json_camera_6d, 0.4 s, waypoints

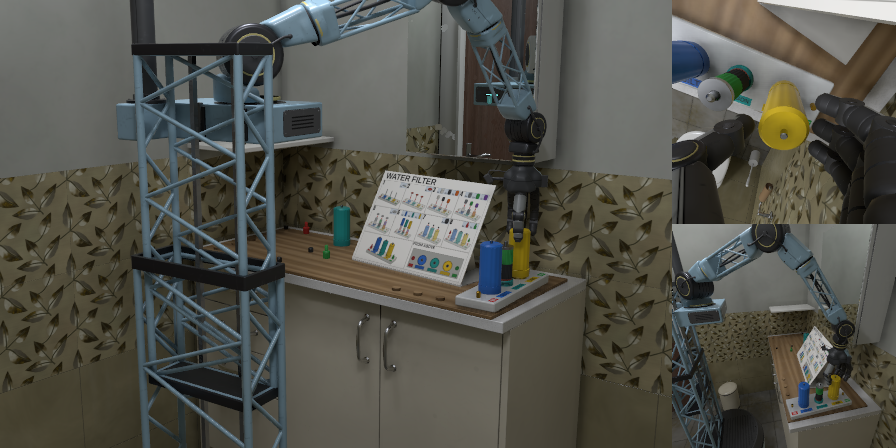R 497 16 2180, 0 98 21, 31 -19 93, 65, tips 0 -45 176, 30 42 178, 0 43 178, -30 42 178. Base. Camera 1493, 0 -98 -20
{"arm": {"position": [0.497, 0.016, 2.180], "rotation": [-0.951, -0.067, 0.303, 0.310, -0.194, 0.931], "gripper": 0.065, "thumb": [0.000, -0.045, 0.176], "index": [0.030, 0.042, 0.178], "middle": [0.000, 0.043, 0.178], "ring": [-0.030, 0.042, 0.178]}, "base": [0.000, 0.000, 0.000]}

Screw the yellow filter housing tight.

{"arm": {"position": [0.496, 0.016, 2.181], "rotation": [-0.866, 0.102, -0.490, -0.501, -0.181, 0.846], "gripper": 0.064, "thumb": [0.000, -0.045, 0.175], "index": [0.030, 0.042, 0.177], "middle": [0.000, 0.043, 0.178], "ring": [-0.030, 0.042, 0.178]}, "base": [0.000, 0.000, 0.000]}
